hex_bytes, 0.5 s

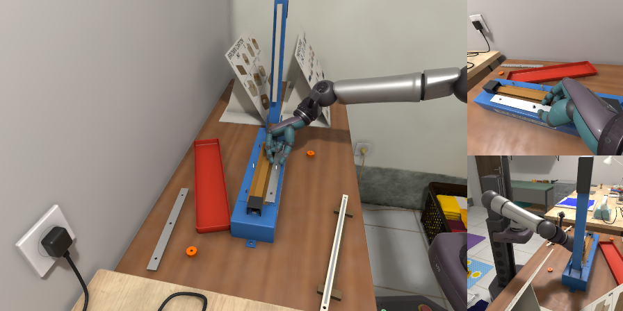R 104 517 678, -15 74 -65, -97 2 25, 2, tips 16 34 124, 16 60 126, 6 43 74, -10 40 66, -21 39 59. Base. Camera 596, -2 59 81, 100 4 0

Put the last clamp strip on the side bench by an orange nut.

800800800800800800FFF80284680680C79F7FE800800800800800800800800800800800800
